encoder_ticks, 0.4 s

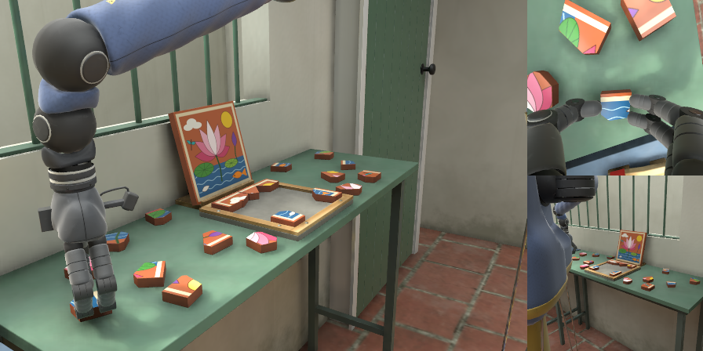R joints 91 -3 -119 48 -68 20 30, 966 76 819, 0 0 -100, -41 91 0, 39, tips 0 -31 159, 15 30 160, -15 30 160. Torso joints 715. Base. Camera 753 712 1189, -7 -96 -28, -100 8 -2
3084,2015,690,2589,1277,2276,2390,39,0,-31,159,15,30,160,-15,30,160,715,0,0,2048

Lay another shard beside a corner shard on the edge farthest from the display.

3098,2039,708,2634,1272,2257,2418,24,0,-23,156,15,23,157,-15,24,158,716,0,0,2048
